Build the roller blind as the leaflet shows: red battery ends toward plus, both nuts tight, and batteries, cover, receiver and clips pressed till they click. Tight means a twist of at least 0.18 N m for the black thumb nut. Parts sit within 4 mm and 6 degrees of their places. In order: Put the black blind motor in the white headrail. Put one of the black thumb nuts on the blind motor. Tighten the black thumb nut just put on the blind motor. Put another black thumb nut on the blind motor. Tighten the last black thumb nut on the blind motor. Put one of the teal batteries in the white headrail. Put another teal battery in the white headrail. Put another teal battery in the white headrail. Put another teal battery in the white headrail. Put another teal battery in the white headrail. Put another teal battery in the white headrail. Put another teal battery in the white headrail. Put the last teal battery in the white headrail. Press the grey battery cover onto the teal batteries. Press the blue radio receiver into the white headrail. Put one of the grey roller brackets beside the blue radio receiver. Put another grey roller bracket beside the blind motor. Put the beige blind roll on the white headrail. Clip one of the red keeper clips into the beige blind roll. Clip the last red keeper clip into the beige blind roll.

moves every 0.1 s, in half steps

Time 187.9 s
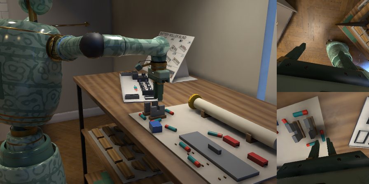C517 R522596537500600500458500591024e462532496 L330580703500600500581500441110e262541683

R501556498
R500546500
R500532500
R498516499
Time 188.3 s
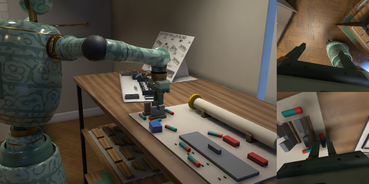C517 R522606537500600500459499591024e463534497 L330580703500600500581500441110e262541683

hold
hold
hold
R500500500500500500476
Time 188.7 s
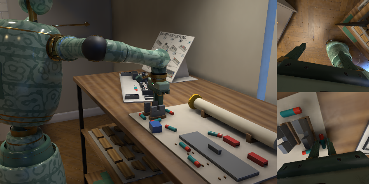C517 R522607537500600500459499591024e463534497 L330580703500600500581500441110e262541683

hold
hold
hold
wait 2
R500478500
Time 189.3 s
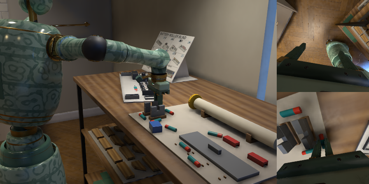C517 R522607537500600500459499591012e463534497 L330580703500600500581500441110e262541683

R500456504500498500500e493496496
R497444523500492500500
R495446547500484500500
R491460584500472500500
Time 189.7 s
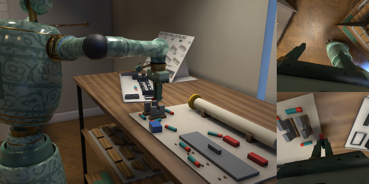C517 R521596544500600500451500587012e464533497 L330580703500600500581500441110e262541683

R488476614500462500500
R487486629500458500500
R488492632500458500500
R487496634502456501500
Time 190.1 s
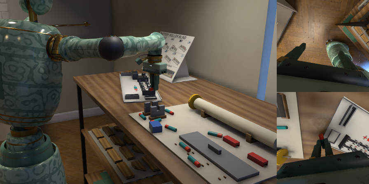C517 R519593570500600500427500569012e476535508 L330580703500600500581500441110e262541683

R487498634502456501500
R487500634501456498500
R487502634501458498500
R486502631500458500500e549542611
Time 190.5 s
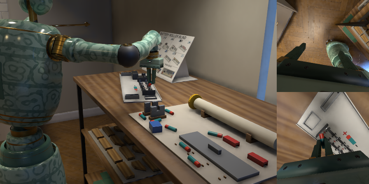C517 R516593599500600500410500543012e490546527 L330580703500600500581500441110e262541683

R486504631502456501500e540528615
R487504634503456499500
R487508634501458498500
R487510629501458498500
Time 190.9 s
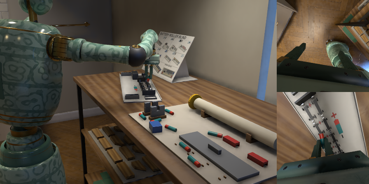C517 R513595627499600500401499513012e498551553 L330580703500600500581500441110e262541683

R487512620501460498500
R490514602503466499500
R492518582503474499500
R497526548501484498500
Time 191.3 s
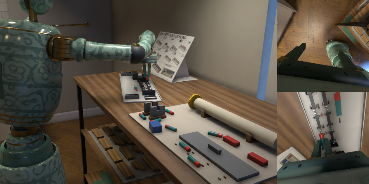C517 R511598647499600500401500490012e497552574 L330580703500600500581500441110e262541683

R500528516
R503520499
hold
hold
hold
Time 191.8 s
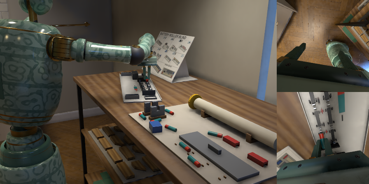C517 R511601648500600500401500489012e496554576 L330580703500600500581500441110e262541683

hold
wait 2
R498494499
R498492499497498501500
R500498500
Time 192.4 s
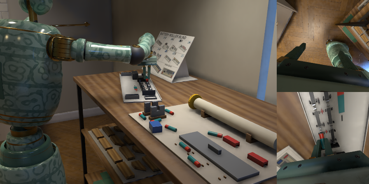C517 R511601648500600500401500488012e496553577 L330580703500600500581500441110e262541683

R500508500498500499500
R500512500
R498512499
R498512499
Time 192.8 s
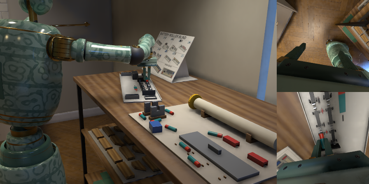C517 R511603648500600499401500488012e496554577 L330580703500600500581500441110e262541683

R498514499
R500516500
R500520500
hold
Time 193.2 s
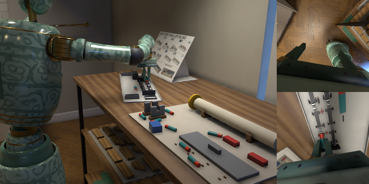C517 R511603647501600499401501488012e496555577 L330580703500600500581500441110e262541683

hold
R500510500
R500502500
hold
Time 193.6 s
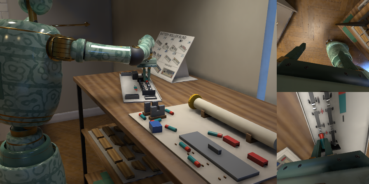C517 R511604647500600499401500488012e496555577 L330580703500600500581500441110e262541683

R500500500
hold
hold
R500484500
R500470500497500501500
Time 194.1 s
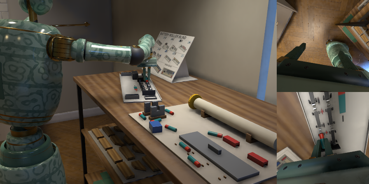C517 R511602648500600499401500488012e496554577 L330580703500600500581500441110e262541683

R500468500480500498500
R498484499463500496500
R498500499469500495500e486464556
R501512498
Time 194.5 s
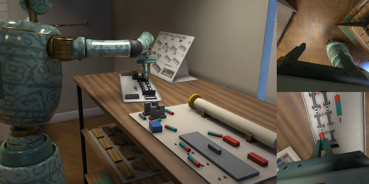C517 R511600647503598480401500488012e494547587 L330580703500600500581500441110e262541683

R502512496
R499506497
hold
hold
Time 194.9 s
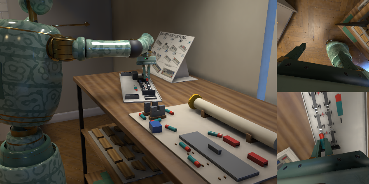C517 R511601647503598480401500488012e494547587 L330580703500600500581500441110e262541683

hold
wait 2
R500504500
R500510500
R498512499
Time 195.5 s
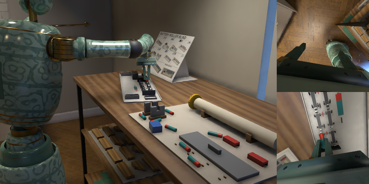C517 R511602647503598480401500488012e494548587 L330580703500600500581500441110e262541683

R498512499
R500514500
R500516500
R500518500
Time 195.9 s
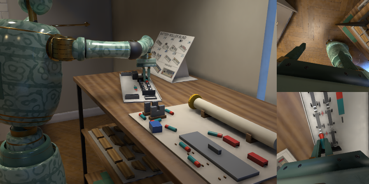C517 R511605647503598480401500488012e494549587 L330580703500600500581500441110e262541683

R500518500
hold
hold
R501506498
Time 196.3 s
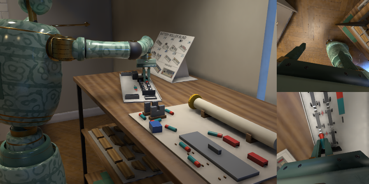C517 R511605647503598480401501488012e494550588 L330580703500600500581500441110e262541683

R501498498
R500496500
hold
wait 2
R500496500500500500512
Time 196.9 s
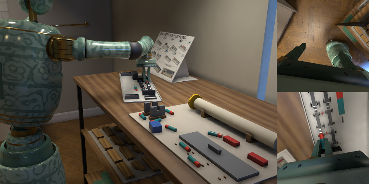C517 R511605647503598480401500488012e494549587 L330580703500600500581500441110e262541683

hold
hold
hold
R499498497
R499478497
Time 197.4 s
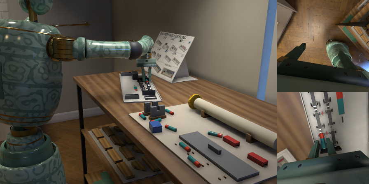C517 R511604647503598480401500488024e494549587 L330580703500600500581500441110e262541683

R501460489
R508456461502496501500
R512466427504492502500
R520476395505490503500
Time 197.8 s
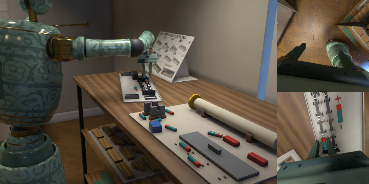C517 R513597640503598481401500485024e496545578 L330580703500600500581500441110e262541683

R522484375506488506500
R523488365506486506500
R525492361505486503500
R525496361505486503500
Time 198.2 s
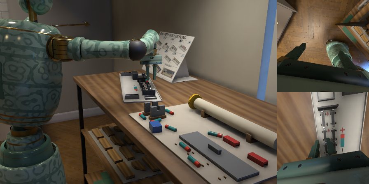C517 R518594613502599486403499476024e498544550 L330580703500600500581500441110e262541683

R524498363504486505500
R524500363504486505500
R525502361505486503500
R525502361505488503500
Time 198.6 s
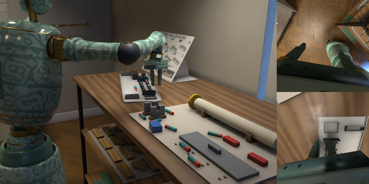C517 R523594585501600491406498466024e489543525 L330580703500600500581500441110e262541683

R524502363506488501500
R523504365506486501500
R524506363506486501500e439500428
R524508363505486503500e445500443
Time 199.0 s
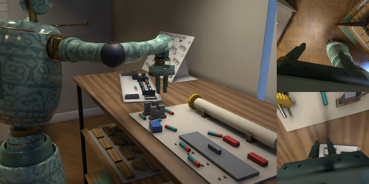C517 R528595556501600496410499457024e476542507 L330580703500600500581500441110e262541683

R525510370506486501500e449500452
R521512386504488500500e463496468
R516512407503492499500e473500479
R513512434500494500500
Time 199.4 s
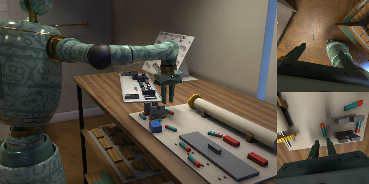C517 R532598532500600500414500449024e467542499 L330580703500600500581500441110e262542683

R508510459501496498500
R502508479
R499502493500500500500
hold
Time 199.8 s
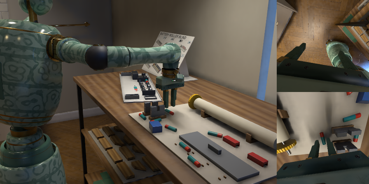C517 R533599526500600500415500448024e466542498 L330580703500600500581500441110e262542683

hold
hold
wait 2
R500516500
R500534500
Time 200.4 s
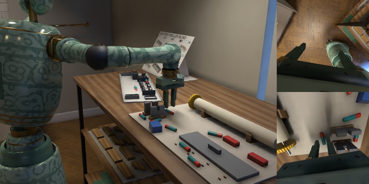C517 R533600526500600500415500448024e466542498 L330580703500600500581500441110e262542683

R502536501
R500528500
R499514502
hold
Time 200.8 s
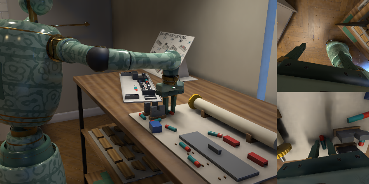C517 R533607526500600500415500448024e466543498 L330580703500600500581500441110e262542683

hold
R500500500500500500476
hold
hold
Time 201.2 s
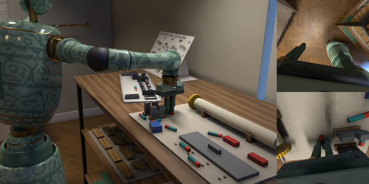C517 R533607527500600500415500448012e467543498 L330580703500600500581500441110e262542683

hold
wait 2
R498482508
R493466521500502500500
R484464550500506500500
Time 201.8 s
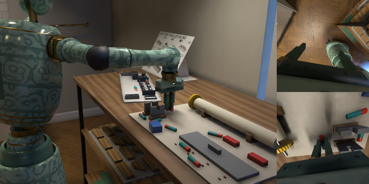C517 R533603529500600500414500448012e466542498 L330580703500600500581500441110e262542683

R478472579500508500500e511504508
R472478607500510500500e527508521
R467482623502514501500e537506532
R464486633502514501500e544502540
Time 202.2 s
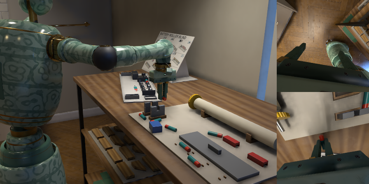C517 R527598549501600500411500455012e471543502 L330580703500600500581500441110e262542683

R463486635502514501500e552502551
R463490635502514501500
R463492635502514501500
R463494635502514501500
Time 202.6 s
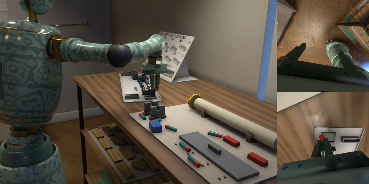C517 R519596581500600500406500466012e483543514 L330580703500600500581500441110e262541683

R463494635500514500500
R463496635500514500500
R465498636502514501500e545494606
R465498636502514501500
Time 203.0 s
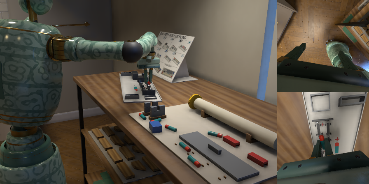C517 R512596609500600500403500476012e494543535 L330580703500600500581500441110e262541683

R464498633503514499500
R465504631503512499500
R468506626503512499500
R471510609502512501500
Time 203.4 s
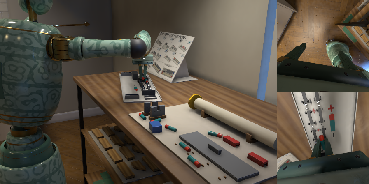C517 R504596636500600500401500485012e498543560 L330580703500600500581500441110e262541683

R478512588503510499500
R488520552
R496526520
R501520503500500500500
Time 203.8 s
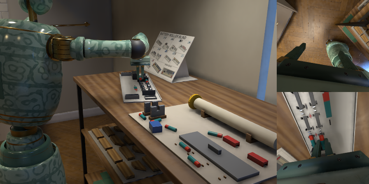C517 R502601646500600501401500488012e498546572 L330580703500600500581500441110e262541683

hold
hold
hold
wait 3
R499504497
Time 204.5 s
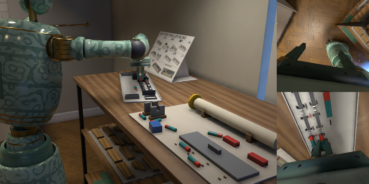C517 R502601646500600500401500488012e497546572 L330580703500600500581500441110e262541683

R499510497
R501512498
R500512500
R500514500
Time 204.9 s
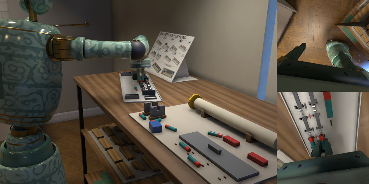C517 R502604645500600500401500488012e497547572 L330580703500600500581500441110e262541683

R498516499
R499516497
R499518497
hold
